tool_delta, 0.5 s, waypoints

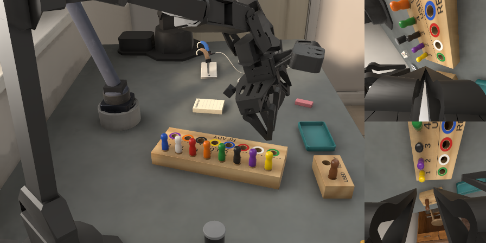R 138 381 572, 30 95 -10, 34 0 94, 28. L 152 399 645, -7 55 -83, 56 71 43, 0. Camera 494, -3 53 85, 100 5 0

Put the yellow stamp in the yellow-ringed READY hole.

R517494561502505502500 L520540529500503499500
